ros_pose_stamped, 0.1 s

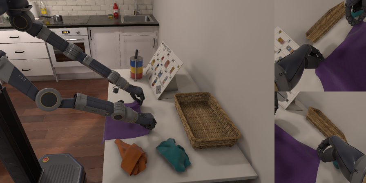R 729 -131 870, 27 6 -96, 94 21 28, 0, tips 16 45 122, 23 57 125, 6 56 124, -10 41 60, -22 41 54. L 700 91 870, 27 -6 -96, -94 21 -28, 0, tips 16 -59 116, 24 -51 124, 5 -42 118, -10 -42 59, -21 -40 53. Base. Camera 604 -872 1604, 7 83 -55, 100 -8 0
right_pose: {position: {x: 0.7295, y: -0.1309, z: 0.8702}, orientation: {x: 0.618, y: 0.774, z: 0.110, w: 0.086}}
right_gripper: {position: 0.0000}
right_thumb: {thumb_x: 0.0164, thumb_y: 0.0451, thumb_z: 0.1216}
right_index: {index_x: 0.0232, index_y: 0.0568, index_z: 0.1246}
right_middle: {middle_x: 0.0059, middle_y: 0.0561, middle_z: 0.1241}
right_ring: {ring_x: -0.0099, ring_y: 0.0414, ring_z: 0.0598}
right_little: {little_x: -0.0216, little_y: 0.0412, little_z: 0.0537}
left_pose: {position: {x: 0.7004, y: 0.0907, z: 0.8701}, orientation: {x: -0.617, y: 0.775, z: -0.111, w: 0.087}}
left_gripper: {position: 0.0000}
left_thumb: {thumb_x: 0.0156, thumb_y: -0.0594, thumb_z: 0.1161}
left_index: {index_x: 0.0237, index_y: -0.0515, index_z: 0.1239}
left_middle: {middle_x: 0.0050, middle_y: -0.0421, middle_z: 0.1183}
left_ring: {ring_x: -0.0100, ring_y: -0.0416, ring_z: 0.0588}
left_little: {little_x: -0.0213, little_y: -0.0397, little_z: 0.0533}
base: {forward: 0.0000, left: 0.0000, turn_left: 0.000}

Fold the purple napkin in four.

right_pose: {position: {x: 0.7286, y: -0.1311, z: 0.8717}, orientation: {x: 0.618, y: 0.774, z: 0.110, w: 0.086}}
right_gripper: {position: 0.0228}
right_thumb: {thumb_x: 0.0144, thumb_y: 0.0241, thumb_z: 0.1246}
right_index: {index_x: 0.0242, index_y: 0.0668, index_z: 0.1256}
right_middle: {middle_x: 0.0069, middle_y: 0.0681, middle_z: 0.1251}
right_ring: {ring_x: -0.0099, ring_y: 0.0403, ring_z: 0.0653}
right_little: {little_x: -0.0209, little_y: 0.0398, little_z: 0.0587}
left_pose: {position: {x: 0.7002, y: 0.0909, z: 0.8721}, orientation: {x: -0.617, y: 0.774, z: -0.110, w: 0.086}}
left_gripper: {position: 0.0198}
left_thumb: {thumb_x: 0.0156, thumb_y: -0.0234, thumb_z: 0.1251}
left_index: {index_x: 0.0247, index_y: -0.0645, index_z: 0.1259}
left_middle: {middle_x: 0.0060, middle_y: -0.0690, middle_z: 0.1263}
left_ring: {ring_x: -0.0100, ring_y: -0.0412, ring_z: 0.0621}
left_little: {little_x: -0.0208, little_y: -0.0392, little_z: 0.0588}
base: {forward: -0.0002, left: 0.0000, turn_left: 0.000}
